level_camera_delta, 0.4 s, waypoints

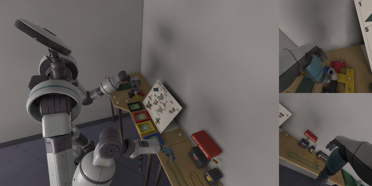R 91 633 307, 34 93 -15, 92 -30 24, 119, tips 21 -14 152, 30 130 154, 6 130 155. L -5 914 1261, 16 98 11, -62 19 -76, 62, tips 21 -16 153, 34 -98 154, 9 -99 154. Base. Camera 1019, 2 62 78, 100 -3 0

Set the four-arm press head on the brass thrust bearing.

R500500500t500500500i500500500m500500500 L500501501500500500496t500497500i500501500m500502500 B500500500
